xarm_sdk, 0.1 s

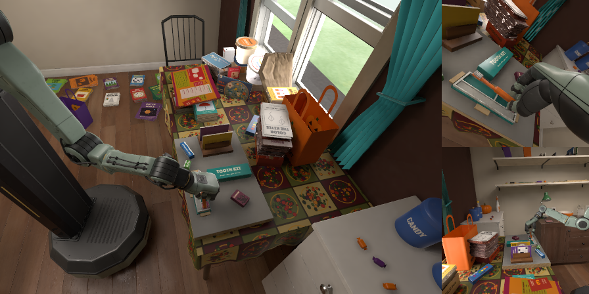R 658 -136 877, 2 0 -100, 95 30 2, 9, tips 20 38 150, 30 67 150, 9 65 150, -13 51 67. Base. Camera 669 -566 1655, 5 66 -75, 100 2 8
arm.set_servo_cartesian([658.0, -135.6, 876.9, 179.1, 0.4, 107.5])
arm.set_gripper_position(65)
arm.move_thumb(20.2, 37.9, 149.5)
arm.move_index(30.2, 66.8, 150.1)
arm.move_middle(8.9, 64.9, 150.0)
arm.move_ring(-13.3, 51.0, 67.1)
base.move(0.0, 0.0, 0.0)

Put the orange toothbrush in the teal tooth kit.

arm.set_servo_cartesian([636.7, -127.8, 864.8, 180.0, 0.2, 106.7])
arm.set_gripper_position(0)
arm.move_thumb(20.9, 54.8, 144.0)
arm.move_index(29.0, 60.2, 147.8)
arm.move_middle(7.9, 57.1, 146.2)
arm.move_ring(-13.3, 51.1, 67.1)
